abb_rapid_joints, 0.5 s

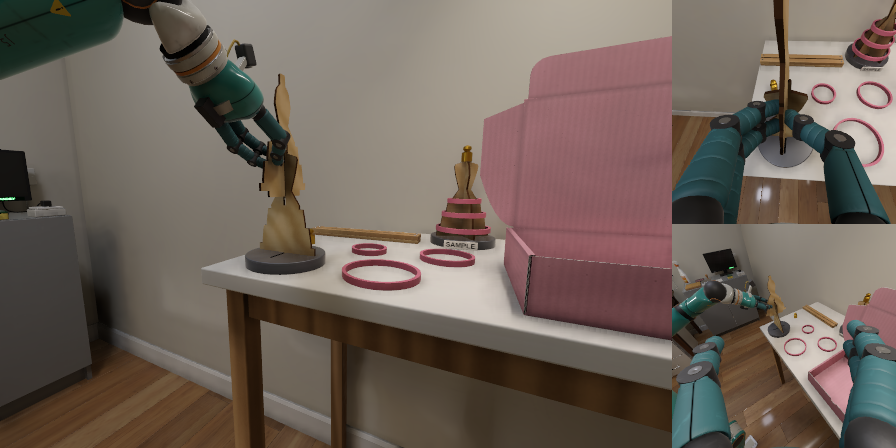R joints 2 91 90 144 -67 56 -57, 336 -187 371, 70 65 -29, 67 -74 -6, 126, tips 0 -75 146, 12 74 147, -12 74 147. L joints 81 68 -29 126 -132 81 -41, 603 172 176, 79 -20 -58, -28 -96 -6, 0, tips 0 7 146, 12 -9 146, -12 -8 146. Torso joints 352. Base. Head 8 8. Camera 183 13 133, 98 14 -14, 14 -99 0
T_ROB_R: MoveAbsJ [1.8,90.6,90.0,143.8,-66.9,55.8,-56.5], vmax, fine, tool0;
T_ROB_R: g_MoveTo 126.1;
T_ROB_R: Set_thumb [0.0,-74.9,145.6];
T_ROB_R: Set_index [11.5,73.6,146.7];
T_ROB_R: Set_middle [-11.5,73.6,146.7];
T_ROB_L: MoveAbsJ [81.3,68.3,-28.7,125.9,-131.5,80.7,-41.2], vmax, fine, tool0;
T_ROB_L: g_MoveTo 0.0;
T_ROB_L: Set_thumb [0.0,6.8,145.6];
T_ROB_L: Set_index [11.5,-8.5,146.3];
T_ROB_L: Set_middle [-11.5,-8.2,146.2];
Set_torso [352.1];
Set_base [0.0,0.0,0.0];
Set_head [8.0,8.0];

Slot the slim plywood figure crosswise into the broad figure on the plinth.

T_ROB_L: MoveAbsJ [79.6,68.2,-29.2,126.3,-133.1,79.4,-40.8], vmax, fine, tool0;
T_ROB_L: Set_thumb [0.0,-13.3,135.2];
T_ROB_L: Set_index [11.5,9.2,137.6];
T_ROB_L: Set_middle [-11.5,9.8,137.3];
Set_base [0.0,0.2,0.0];
Set_head [7.9,8.0];
